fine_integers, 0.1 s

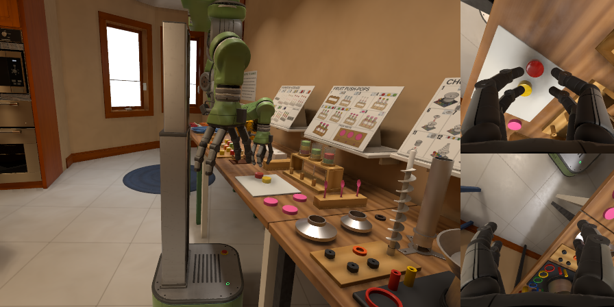R 67 -603 238, 0 0 -100, 71 70 0, 126, tips 18 -74 147, 18 74 147, -18 74 147, -18 -74 147. L 280 -56 86, 0 1 -100, 71 71 1, 43, tips 19 30 146, 18 -29 146, -18 -30 146, -18 30 146. Base. Camera 18 -1222 415, 9 97 -24, 100 -8 5
6650,-60315,23754,12141,28957,34,12610,1847,-7384,14667,1842,7369,14672,-1842,7370,14671,-1842,-7367,14673,27951,-5621,8562,11979,29034,134,4294,1874,2963,14646,1842,-2931,14610,-1842,-3008,14648,-1842,2962,14646,0,0,0

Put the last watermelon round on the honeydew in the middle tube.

6664,-60310,23755,12142,28961,28,12610,1847,-7381,14669,1842,7362,14674,-1842,7362,14674,-1842,-7362,14675,27627,-5690,7230,12300,28903,52,4314,1874,2949,14644,1842,-2862,14603,-1842,-3024,14646,-1842,2981,14645,-15,-8,-3
